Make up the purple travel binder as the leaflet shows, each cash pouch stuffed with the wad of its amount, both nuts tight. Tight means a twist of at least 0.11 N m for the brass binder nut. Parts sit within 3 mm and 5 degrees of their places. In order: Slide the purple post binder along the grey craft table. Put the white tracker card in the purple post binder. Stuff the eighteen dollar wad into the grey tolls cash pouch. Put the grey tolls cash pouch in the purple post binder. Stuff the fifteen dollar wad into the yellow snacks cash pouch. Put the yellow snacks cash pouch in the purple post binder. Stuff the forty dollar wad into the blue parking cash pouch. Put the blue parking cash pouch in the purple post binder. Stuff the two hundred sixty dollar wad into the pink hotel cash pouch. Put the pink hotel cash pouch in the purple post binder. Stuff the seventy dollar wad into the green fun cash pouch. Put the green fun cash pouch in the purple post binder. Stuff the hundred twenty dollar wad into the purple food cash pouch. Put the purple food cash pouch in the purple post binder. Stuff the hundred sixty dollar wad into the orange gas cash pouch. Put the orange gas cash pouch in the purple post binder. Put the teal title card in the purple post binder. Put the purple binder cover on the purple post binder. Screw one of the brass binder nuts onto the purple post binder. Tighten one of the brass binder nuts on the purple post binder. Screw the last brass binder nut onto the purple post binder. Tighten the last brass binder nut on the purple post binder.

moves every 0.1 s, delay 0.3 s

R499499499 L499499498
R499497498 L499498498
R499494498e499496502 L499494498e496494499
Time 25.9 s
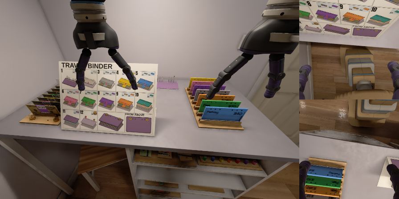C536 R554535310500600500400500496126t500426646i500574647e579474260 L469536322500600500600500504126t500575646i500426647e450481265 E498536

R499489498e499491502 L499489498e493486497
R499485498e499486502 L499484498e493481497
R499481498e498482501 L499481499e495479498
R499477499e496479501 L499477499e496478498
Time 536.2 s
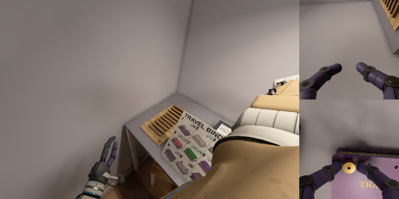C539 R653649329499600500594501465024t500479646i500520646e609545321 L461608316514500599500600500024t500520646i500480646e411602208 E460539

R499498498501453500500
R499498498500465500500
R499499499500481500500
R499498499500493500500
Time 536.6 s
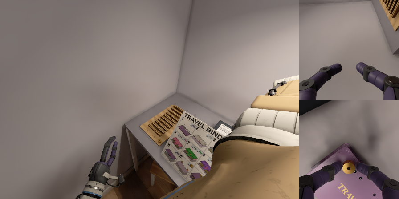C539 R653649329499600500589501545024t500479646i500520646e608545321 L461608316514500599500600500024t500520646i500480646e411602208 E460539

hold
hold
Rt500505500i500496500
hold
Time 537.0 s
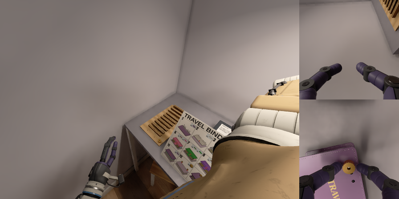C539 R653649329499600500576501565024t500479646i500520646e608545321 L461608316514500599500600500024t500520646i500480646e411602208 E460539

Rt500505500i500496500
Rt500501500i500496500
R500499499500502500500i500500501
R500499499501513500500t500506498i500493498
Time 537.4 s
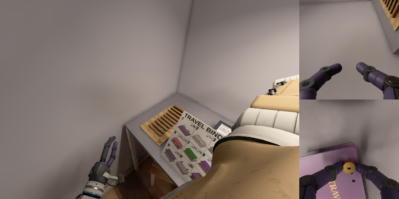C539 R652649329499600500576501565017t500483646i500517646e608545321 L461608316514500599500600500024t500520646i500480646e411602208 E460539

R499499498501526500500t500511496i500487495
R499498498500541500500t500514494i500481491
R500498499500553500500i500482492
R500498499500558500500t500513495i500481492
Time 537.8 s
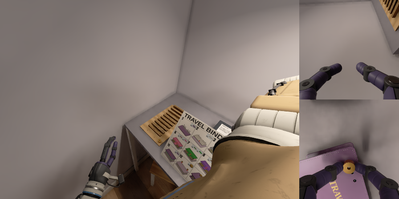C539 R653649329499600500587501550015t500484646i500516647e609545321 L461608316514500599500600500024t500520646i500480646e411602208 E460539

R500498498501560500500
R499498498501560500500
R499498498500560500500
R499498498500560500500
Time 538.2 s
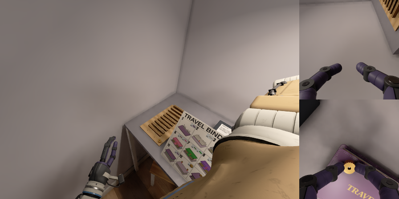C539 R653649329499600501596501473014t500485646i500515646e609545321 L461608316514500599500600500024t500520646i500480646e411602208 E460539

R499498498500559500500
R499498498500560500500
R499498498500559500500
R499498498500560500500
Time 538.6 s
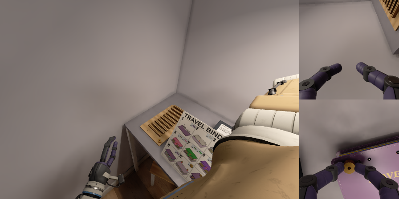C539 R652649329500600501542501409014t500485646i500515646e608544321 L461608316514500599500600500024t500520646i500480646e411602208 E460539

R499498498501558500500
R499498498501559500500
R499498498500559500500
R499498498500559501500
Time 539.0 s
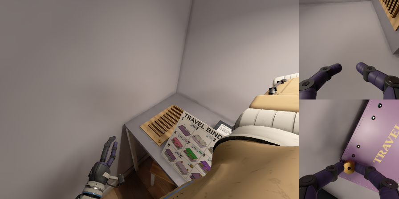C539 R652649329501600501459501409014t500485646i500515646e608544322 L461608316514500599500600500024t500520646i500480646e411602208 E460539

R499498498500560501500
R499499498500560500500
R499499499500560500500
R499498499501560500500
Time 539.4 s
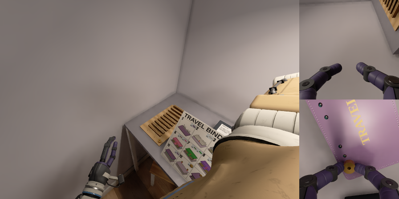C539 R652649328501600500405501470014t500485646i500515646e608544321 L460608316514500599500600500024t500520646i500480646e411602208 E460539

R499498499501560500500
R499498499501559500500
R499498499500559500500
R500499499500559501500
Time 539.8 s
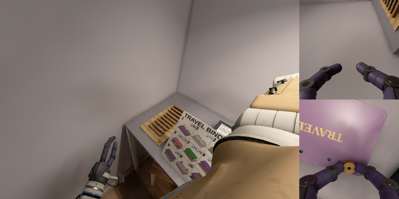C539 R652649329501600499415501553014t500485646i500515646e608544322 L461608316514500599500600500024t500520646i500480646e411602208 E460539

R500499499501558500500
R500498499501547500500
R499498499501534500500
R499499499500519500500
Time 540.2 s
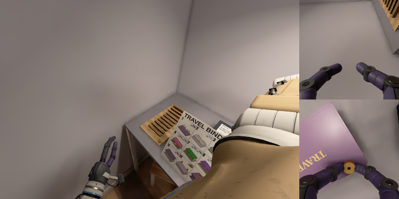C539 R652650329500600499484501599014t500485646i500515646e608545321 L461608316514500599500600500024t500520646i500480646e411602208 E460539

hold
hold
hold
R499498499t500507498i500491497
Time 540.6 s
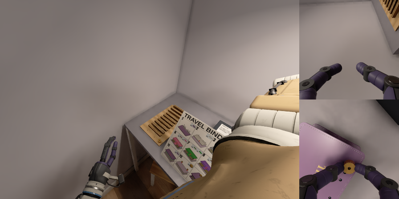C539 R652650329500600499517501599014t500485646i500515646e608545321 L461608316514500599500600500024t500520646i500480646e411602208 E460539

R499497499501498500500t500501500i500499500
R499497499501487500500t500498500i500502500
R499497499501473500500t500496500i500504500
R500498499500458500500t500497499
R500498498500447500500
R499499498500443500500
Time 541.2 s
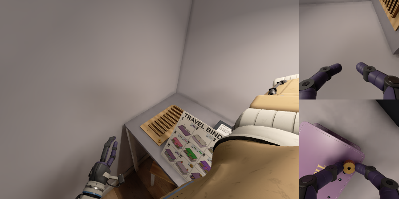C539 R652649329500600500504500600018t500482647i500517647e608544321 L461608316514500599500600500024t500520646i500480646e411602208 E460539

R499499498500441500500t500499500
R499498499500440500500
R499498498501441500500i500501500
R499498498501442500500
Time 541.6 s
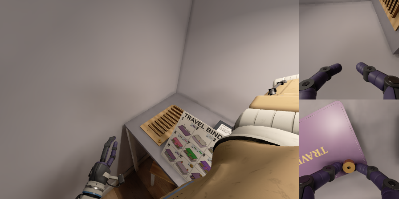C539 R652649329500600500434500575023t500480646i500520647e608545321 L461608316514500599500600500024t500520646i500480646e411602208 E460539

R499499498500441499500
R499498498500441499500
R500498498500440500500
R500498498500440500500
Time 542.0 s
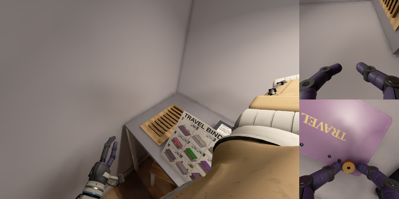C539 R652649329499600500400499501024t500479646i500520647e608544321 L461608316514500599500600500024t500520646i500480646e411602208 E460539

R500499498500441500500
R499498499501440499500
R499498498501441500500
R499498499500440500500
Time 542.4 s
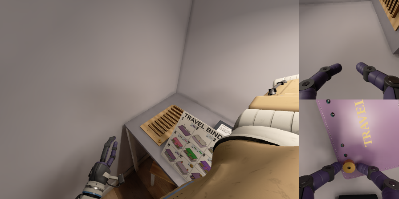C539 R652649329499600500435500424024t500479646i500520647e608545321 L461608316514500599500600500024t500520646i500480646e411602208 E460539

R500499498500440500500
R500499499501442500500
R500499498501441500500
R499498498500440499500
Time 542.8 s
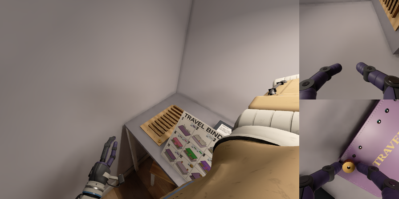C539 R652649329500600500514500401024t500479646i500520647e608545321 L461608316514500599500600500024t500520646i500480646e411602208 E460539

R499498498500441499500
R499498499500440500500
R500498499500440500500
R500498499500440500500
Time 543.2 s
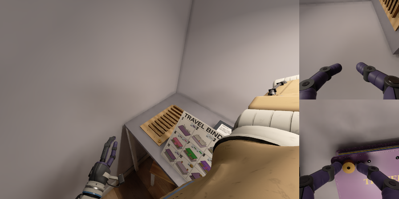C539 R652649329500600500584500445024t500479646i500520647e608544321 L461608316514500599500600500024t500520646i500480646e411602208 E460539

R500498499500443500500
R499499498500453500500
R499499498501466500500
R499498499501481500500
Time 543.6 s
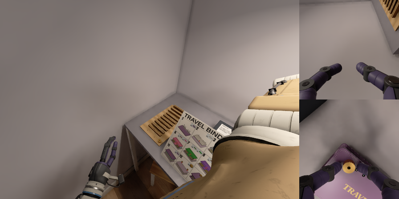C539 R653649329500600500596500528024t500479646i500520647e608544321 L461608316514500599500600500024t500520646i500480646e411602208 E460539

hold
hold
hold
Rt500504500i500495500
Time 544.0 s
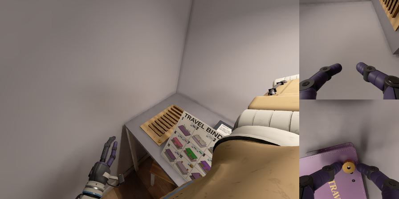C539 R653649329500600501576500565024t500479646i500520647e608544321 L461608316514500599500600500024t500520646i500480646e411602208 E460539

hold
Rt500504500i500495500
Rt500499500i500495500
Rt500501500i500499500
Rt500506498i500492497
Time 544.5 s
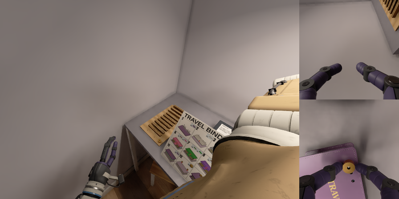C539 R652649329500600501576500565018t500482646i500517647e608544321 L461608316514500599500600500024t500520646i500480646e411602208 E460539

Rt500511496i500485493
Rt500513495i500481491
R499498498500507500500
R499498498500520500500t500513495
R499498498500535500500
R499498498500548500500t500512495
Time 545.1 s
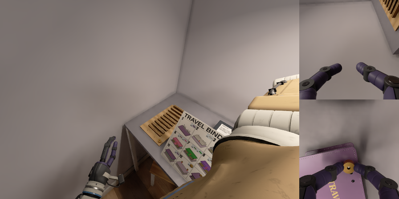C539 R652649329500600501576500565014t500484646i500514646e608544321 L461608316514500599500600500024t500520646i500480646e411602208 E460539

R500498498500556500500
R500498498500558500500
R499498498500559499500
R499498498500560499500
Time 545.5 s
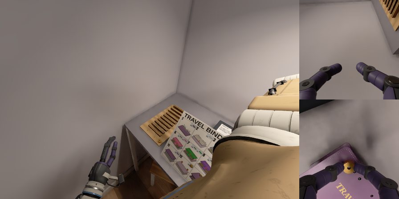C539 R652649329500600500599500514014t500484646i500515646e608544321 L460608316514500599500600500024t500520646i500480646e411602208 E460539

R499498498501558500500
R499498498501559500500
R499498498500559500500
R499498499500559500500
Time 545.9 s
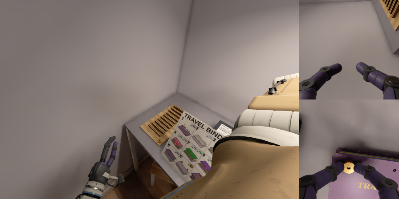C539 R652649329501600500576499435014t500484646i500515646e608544321 L460608316514500599500600500024t500520646i500480646e411602208 E460539

R499499499500559500500
R499498499500559500500
R499498499500559500500
R499498499500559500500
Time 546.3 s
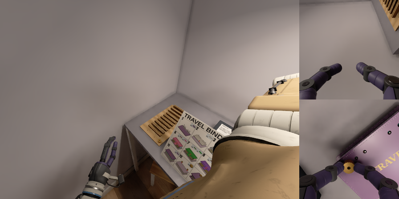C539 R652649329500600500501500400014t500484646i500515646e608544321 L460608316514500599500600500024t500520646i500480646e411602208 E460539

R499498499500559500500
R499499499500560500500
R499499499500559500500
R499498499500560500500
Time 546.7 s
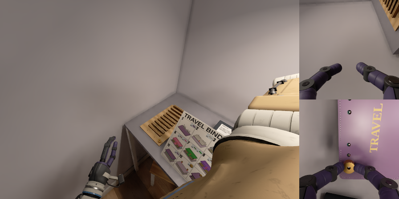C539 R652649329500600499425499434014t500484645i500515646e608544321 L461608316514500599500600500024t500520646i500480646e411602208 E460539

R500498499500559500500
R500499499500560499500
R500499499500559499500
R499498499501560500500
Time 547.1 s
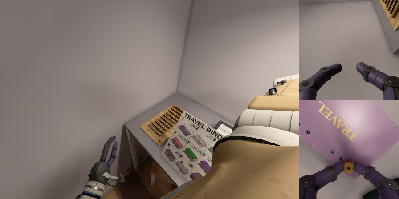C539 R652649329499600499401499514014t500484645i500515646e608545321 L461608316514500599500600500024t500520646i500480646e411602208 E460539

R499498499501560500500
R500499498500559500500
R500499498500553500500
R500498498500542500500
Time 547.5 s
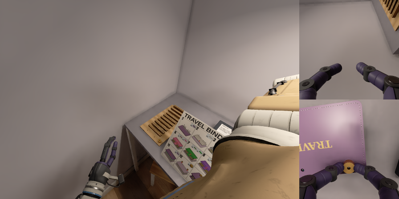C539 R652649329499600500445500584014t500484646i500514646e608545321 L461608316514500599500600500024t500520646i500480646e411602208 E460539

R499498498500527500500
R499499498500512500500
hold
hold
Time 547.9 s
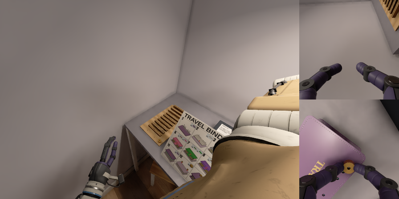C539 R653649329499600500510500599014t500484645i500514646e608545321 L461608316514500599500600500024t500520646i500480646e411602208 E460539

R500498498t500510496i500486495
R500498498501498499500t500503499i500495499
R500498498501487499500t500499500i500501500
R500498498500473500500t500497500i500503500
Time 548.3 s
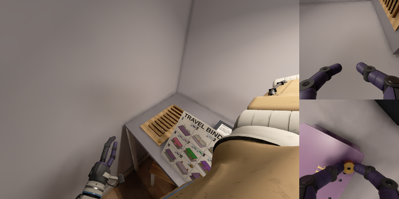C539 R652649329499600500516500599014t500484645i500515646e608545321 L461608316514500599500600500024t500520646i500480646e411602208 E460539

R500498498500457500500t500497500
R499499499500447500500
R498498499500442500500
R498498499500440500500i500500499
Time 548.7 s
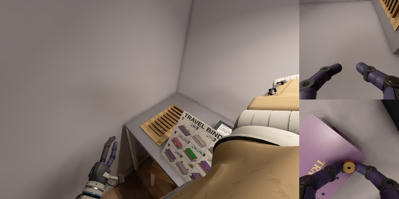C539 R653649329500600500480500598020t500481646i500518647e608545321 L461608316514500599500600500024t500520646i500480646e411602208 E460539

R499498498500440499500i500501500
R500499498500441499500t500499500i500502500
R500498499500441500500
R499498499500441500500
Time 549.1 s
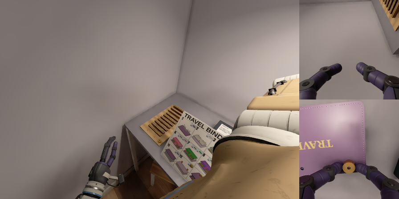C539 R652649329500600500414500551021t500480646i500518646e608544321 L461608316514500599500600500024t500520646i500480646e411602208 E460539

R499498498500441500500
R499498498500442500500
R500499498500441500500
R500499498500441499500
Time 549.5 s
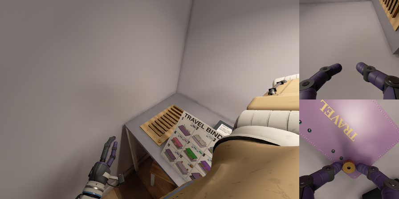C539 R652649329500600500405500468024t500479646i500520646e608544321 L461608316514500599500600500024t500520646i500480646e411602208 E460539

R500498498500441499500
R500498498500441500500
R500498499500441500500
R499499498500440500500
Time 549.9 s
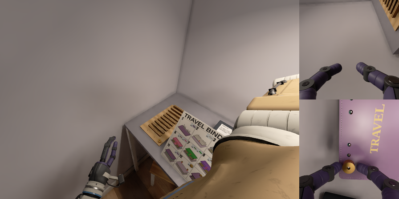C539 R652649329500600500462500407024t500479646i500520646e608544321 L461608316514500599500600500024t500520646i500480646e411602208 E460539

R499498499501440500500
R500498499501440500500
R500498498500441500500
R499499498500441500500
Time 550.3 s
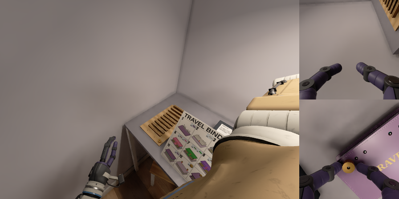C539 R652649329500600500545500411024t500479646i500520646e608544321 L461608316514500599500600500024t500520646i500480646e411602208 E460539

R499499499500441500500
R499499499500441500500
R499498499500442500500
R499498499500443500500
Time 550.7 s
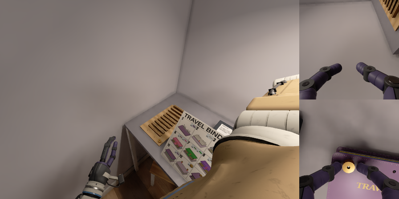C539 R653649329500600500597500476024t500479646i500520646e608545321 L461608316514500599500600500024t500520646i500480646e411602208 E460539

R500498499501453500500
R500498498501466500500
R499499498500481500500
hold
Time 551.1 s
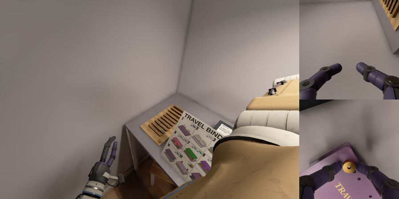C539 R653649329500600500586500552024t500479646i500520646e608545321 L461608316514500599500600500024t500520646i500480646e411602208 E460539

hold
hold
Rt500504500i500496500
R500498498
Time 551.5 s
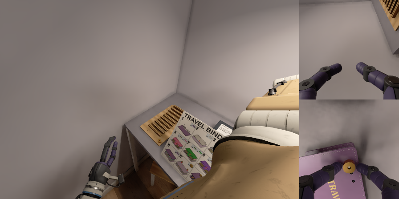C539 R652649329500600500576500565024t500479646i500520646e608545321 L461608316514500599500600500024t500520646i500480646e411602208 E460539

Rt500504500i500496500
Rt500504500i500495500
Rt500499500
Rt500504499i500494498
Rt500509496i500487494
Rt500514494i500482491
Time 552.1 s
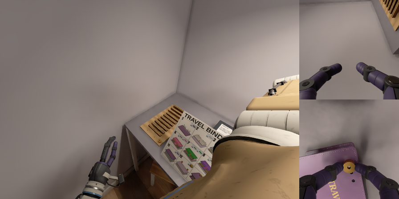C539 R653649329500600500576500565017t500482646i500516647e608545321 L461608316514500599500600500024t500520646i500480646e411602208 E460539

R499498498500507500500
R499498498500519500500t500513495i500482492
R499498499501534500500
R499498498501548500500
R500498498500557500500
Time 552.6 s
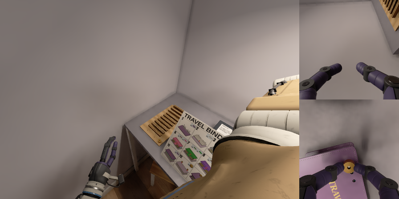C539 R652649329500600500583500555014t500484645i500515646e608545321 L461608316514500599500600500024t500520646i500480646e411602208 E460539

R500498498500559500500
R500498498500559500500
R500498498500559500500
R500498498500560500500
